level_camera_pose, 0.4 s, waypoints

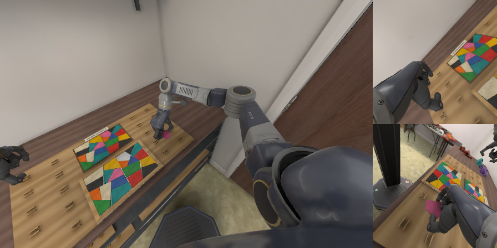R -103 514 365, 15 98 -13, -62 -1 -78, 24, tips 16 20 106, 16 74 107, 6 44 71, -10 40 64, -22 39 58. L -530 411 156, 1 100 0, 52 0 -86, 31, tips 16 -15 108, 16 -79 108, 6 -43 74, -10 -40 66, -22 -39 59. Base. Camera 1419, 0 76 65, 100 0 0
R474629341515598487438499422024t500500500i500500500m500500500r500500500l500500500 L368603289501600500552500414031t500500500i500500500m500500500r500500500l500500500 B500500500

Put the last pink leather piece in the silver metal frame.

R474629341515598488438500422023 Lr500500499 B500500576
